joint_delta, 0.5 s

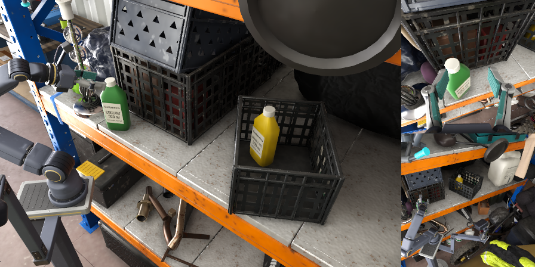R joints 12 -63 8 124 41 65 147, 267 142 1362, 78 43 -46, 48 -87 1, 69. Camera 483 -791 1911, 10 75 -65, 99 -12 1

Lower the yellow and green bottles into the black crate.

R491472547509526496537500
